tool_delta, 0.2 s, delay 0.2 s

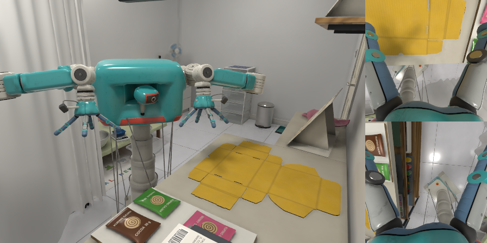R -325 344 762, 7 97 -25, -26 26 93, 126, tips 0 -105 99, 104 0 100, 0 104 100, -104 0 100. L 97 345 882, 6 97 -25, 25 -25 -93, 126, tips 0 98 106, 99 0 106, 0 -99 106, -99 0 106. Base. Camera 1327, 1 34 94, 100 -2 0

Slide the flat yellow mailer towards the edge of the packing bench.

R500499501t500500500i501500498m500501498r499500498 L501501500t500500500i500500500m500500500r500500500 B501490639
